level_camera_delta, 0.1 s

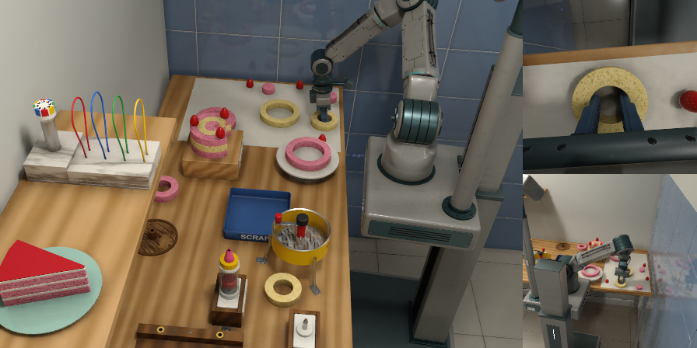R 257 1235 1699, 14 99 -1, -7 0 -100, 26. Base. Camera 2095, 2 66 75, 100 -3 0

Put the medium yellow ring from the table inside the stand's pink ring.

R500492500500500500501 B500500500
